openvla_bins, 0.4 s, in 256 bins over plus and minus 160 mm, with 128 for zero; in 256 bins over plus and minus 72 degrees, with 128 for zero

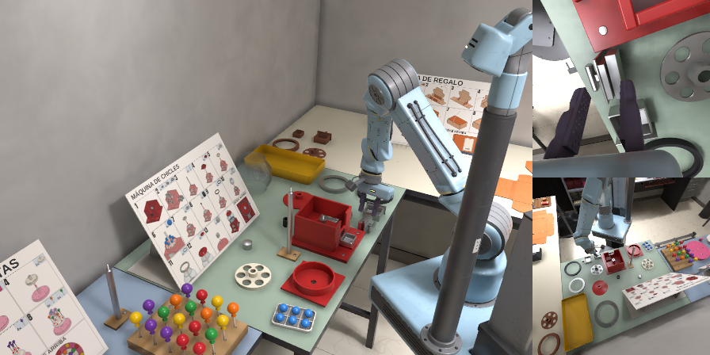R 301 95 1519, -16 94 30, -81 -30 51, 32. Base. Camera 918, 0 -86 -50

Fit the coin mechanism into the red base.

128 146 138 128 128 128 113 128 128 128
